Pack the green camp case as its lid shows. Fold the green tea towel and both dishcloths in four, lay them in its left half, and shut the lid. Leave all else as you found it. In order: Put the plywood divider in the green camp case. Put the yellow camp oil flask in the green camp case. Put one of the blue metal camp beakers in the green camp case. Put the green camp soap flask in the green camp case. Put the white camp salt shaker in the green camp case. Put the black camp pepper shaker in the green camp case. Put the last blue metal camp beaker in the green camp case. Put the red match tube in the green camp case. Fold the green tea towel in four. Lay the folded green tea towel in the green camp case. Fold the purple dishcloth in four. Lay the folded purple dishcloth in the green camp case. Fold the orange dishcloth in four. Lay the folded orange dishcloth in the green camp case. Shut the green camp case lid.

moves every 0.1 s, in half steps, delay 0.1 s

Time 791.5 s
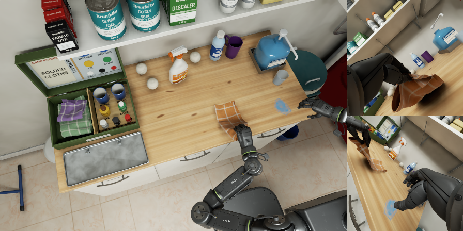C569 R654753355473594523428465560053t513507605i518572605m503572605r490573602l477572593e754723308 L582765341488570570511571431000t513467606i519457606m507459607r489462602l477461592e536776245

L476436523471500495500e482442567
L476436523471500495500e481436563
L478436522475500495500e471412554
L477436520478502497500e463392540
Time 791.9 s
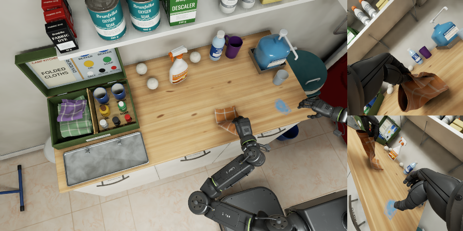C569 R654753355473594523428465560053t513507605i518572605m503572605r490573602l477572593e754723308 L578755345490582557513557419000t514467606i519457606m507459607r489462602l477461592e533766257

L475438519482500497500e463390527
L472438518482500497500e474400523
L473438519484500497500e483410520
L473436519484500497500e489418518
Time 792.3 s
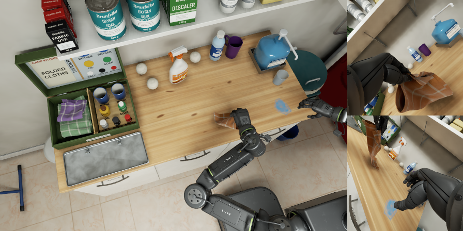C569 R654753355473594523428465560053t513507605i518572605m503572605r490573602l477572593e754723308 L574744348492588546514547413000t514467606i519457606m507459607r489462602l477461592e527748263

L474440517486500496500e494426515
L479448513487500498500e498436513
L484458509489500499500e499452509
L488470508493500498500e500468506
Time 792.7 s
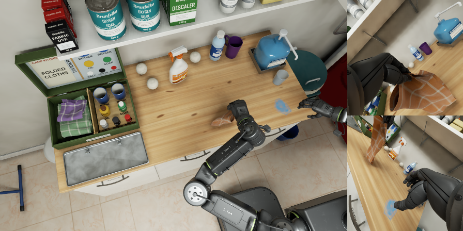C569 R654753355473594523428465560053t513507605i518572605m503572605r490573602l477572593e754723308 L569734352494593537514538409000t514467605i519457606m507459607r489462602l477461592e525734266

L493482504e501482504
hold
hold
hold
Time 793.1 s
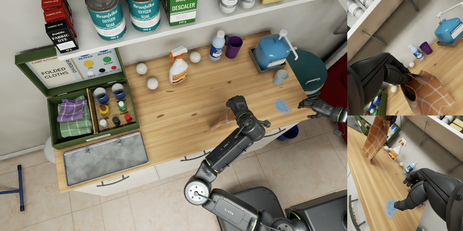C569 R654753355473594523428465560053t513507605i518572605m503572605r490573602l477572593e754723308 L568730353495594534515535407000t514467605i519457606m507459607r489462602l477461592e525729267

hold
hold
hold
L499500496
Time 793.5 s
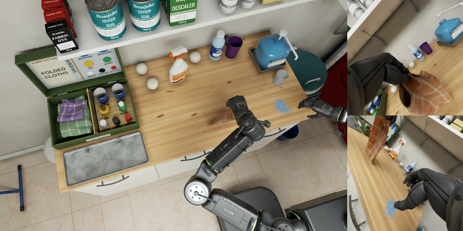C569 R654753355473594522428465560053t513507605i518572605m503572605r490573602l477572593e754723308 L568730353494594534515535407000t514467605i519457606m507459607r489462602l477461592e525729266

hold
hold
hold
hold
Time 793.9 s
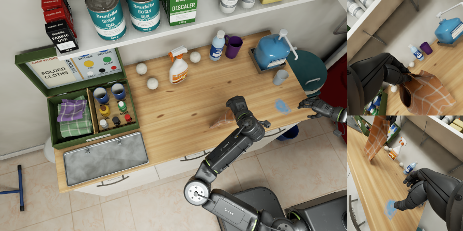C569 R654753355473594523428465560053t513507605i518572605m503572605r490573602l477572593e754723308 L567731353494594534515535407000t514467605i519457606m507459607r489462602l477461592e525730266

hold
hold
hold
hold
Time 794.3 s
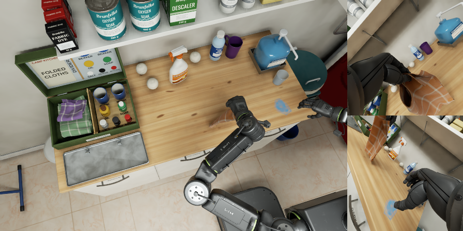C569 R654753355473594523428465560053t513507605i518572605m503572605r490573602l477572593e754723308 L567731353494594534515535407000t514467605i519457606m507459607r489462602l477461592e525730266

hold
L497488497503500501500
L495474497507500502500e496484495
L492460496511500503500e492474490
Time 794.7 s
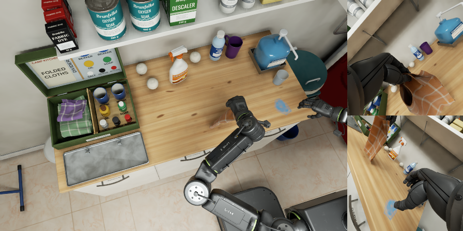C569 R654753355473594523428465560053t513507605i518572605m503572605r490573602l477572593e754723308 L567730353494594535515535408000t514467605i519457606m507459607r489462602l477461592e525729266

L492450494516500503500e489464480
L491446492518500503500e491458478
L489444493518500503500e490460476
L489450493515500501500e493466479
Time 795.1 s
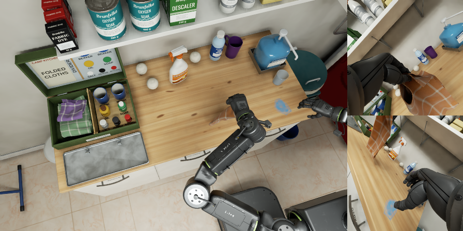C569 R654753355473594522428465560053t513507605i518572605m503572605r490573602l477572593e754722308 L566722353493590542514543411000t514467605i519457606m507459607r489462602l477461592e523724263

L492454494515500501500e494476483
L494466496511500501500
L495474497509500501500
L497484497
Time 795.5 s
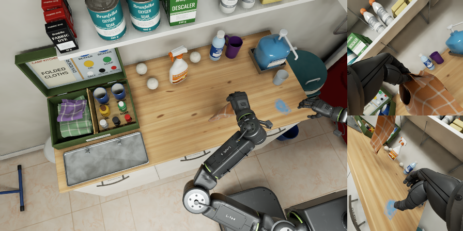C569 R654753355473594523428465560053t513507605i518572605m503572605r490573602l477572593e754723308 L564714352492586550514551415000t514467605i519457606m507459607r489462602l477461592e522719260

hold
hold
hold
hold
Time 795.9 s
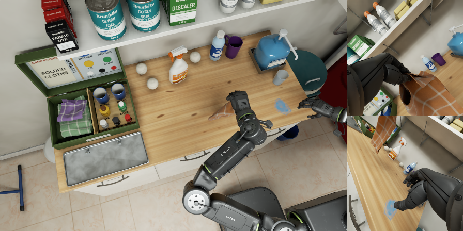C569 R654753355473594523428465560053t513507605i518572605m503572605r490573602l477572593e754723308 L564712352491585552513552416000t514467606i519457606m507459607r489462602l477461592e522718260

hold
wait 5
B500502500
B500506500
B501513500
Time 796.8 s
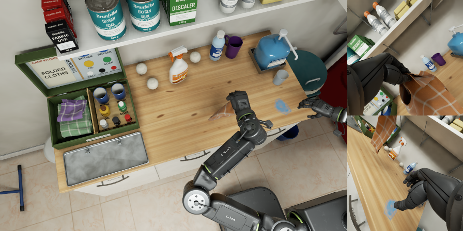C569 R653753355473594522428465560053t513507605i518572605m503572605r490573602l477572593e754723308 L564712352491585552513552416000t514467606i519457606m507459607r489462602l477461592e522718260

B501520501
B502527501
B502533501
B503538500
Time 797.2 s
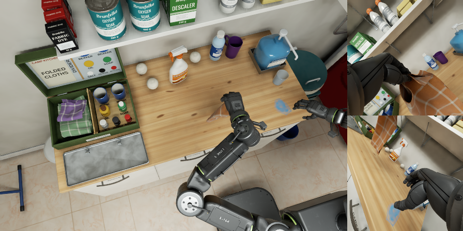C569 R646753353473594522428465560053t513507605i518572605m503572605r490573602l477572593e746723306 L556712350491585552513552416000t514467606i519457606m507459607r489462602l477461592e514718257

B503544501
B503549501
B503554501
B503558501
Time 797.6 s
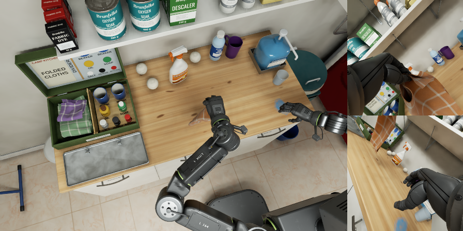C569 R628753349473594522428465560053t513507605i518572605m503572605r490573602l477572593e728723302 L538712346491585552514552416000t514467606i519457606m507459607r489462602l477461592e496718253

B503562502
B504565502
B504568501
B504570501
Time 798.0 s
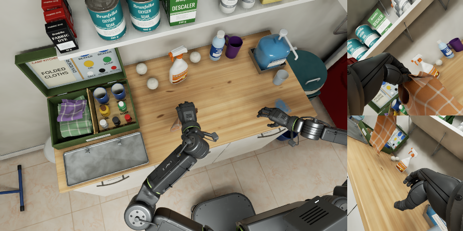C569 R602753343473594522427465559053t513507605i518572605m503572605r490573602l477572593e702723297 L512712340491585552514552416000t514467606i519457606m507459607r489462602l477461592e471718247

B504572501
B505573502
B505573502
B504572502
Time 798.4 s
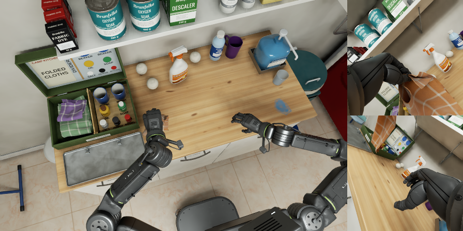C569 R571753336473594522427465559053t513507605i518572605m503572605r490573602l477572593e672723290 L482712332491585552514552416000t514467606i519457606m507459607r489462602l477461592e441718239

B504572501
B504570501
B504568501
B504565502
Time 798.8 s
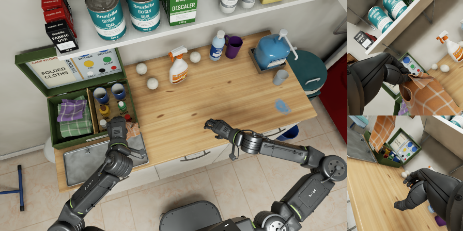C569 R541753329473594522427465559053t513507605i518572605m503572605r490573602l477572593e642723284 L451712325491585552515552416000t514467606i519457606m507459607r489462602l477461592e411718232

B504562501
B504558501
B503554501
B503550501
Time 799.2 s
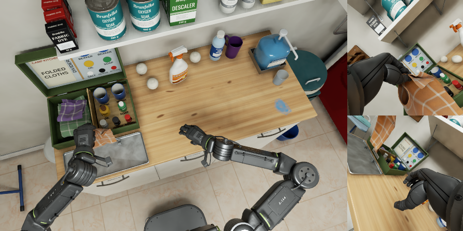C569 R514753323473594522427465558053t513507605i518572605m503572605r490573602l477572593e616723278 L424713318491585552515552416000t514467606i519457606m507459607r489462602l477461592e385718225

B502544501
B502539501
B502533501
B502527501
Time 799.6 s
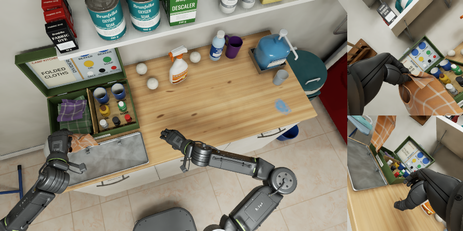C569 R495753318473594522427465558053t513507605i518572605m503572605r490573602l477572593e597723273 L405713313490585552515552416000t514467606i519457606m507459607r489462602l477461592e366718220

B501520500
B501513500
B501506500
B504502500
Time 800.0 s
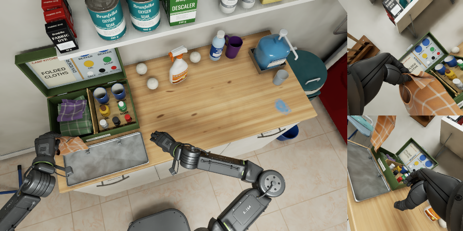C569 R486753316473594522426465558053t513507605i518572605m503572605r490573602l477572593e588723271 L396713311490585552515552416000t514467606i519457606m507459607r489462602l477461592e357718217

B513500500
B527500501
B539501501
B546501501
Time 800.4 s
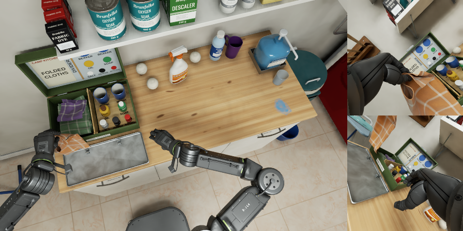C569 R485753320472593522427464558053t513507605i518572605m503572605r490573602l477572593e585723277 L395711314490585552515553417000t514467606i519457606m507459607r489462602l477461592e355718222

B547501501
B544501501
B537501501
B526500500
